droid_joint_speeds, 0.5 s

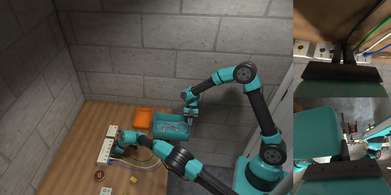R joints 8 30 106 20 59 -125, 509 -270 940, -17 62 -77, -96 -28 -1, 3. L joints -14 71 59 -56 40 67, 897 73 846, 47 14 -87, -29 96 0, 11. Camera 375 652 2021, 32 -66 -68, -91 -42 -2

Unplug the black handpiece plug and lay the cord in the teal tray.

[0.00, 0.00, 0.00, 0.00, 0.00, 0.00, 0.99, -0.06, -0.39, 0.49, -0.31, -0.27, 0.24, 1.00]
